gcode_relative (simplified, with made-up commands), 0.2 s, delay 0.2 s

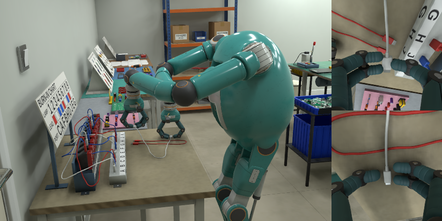R 344 18 -1, 1 -2 -100, 97 -24 1, 19, tips 0 -18 129, 12 17 130, -12 18 130. L 512 53 79, 2 -11 -99, 98 22 0, 11, tips 0 15 129, 12 -13 130, -12 -12 131. Base. Camera 535 1513 587, -11 -95 -29, -99 13 -4

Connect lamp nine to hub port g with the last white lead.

T1 G91 G1 X0.0 Y0.0 Z0.0 A0.0 B0.0 C0.0 S8.7
T1 M100 (thumb) 0.0 1.1 -0.3
T1 M100 (index) 0.0 -2.1 -0.3
T1 M100 (middle) 0.0 -2.5 -0.2
T2 G91 G1 X0.0 Y0.0 Z0.0 A0.0 B0.0 C0.0 S0.0
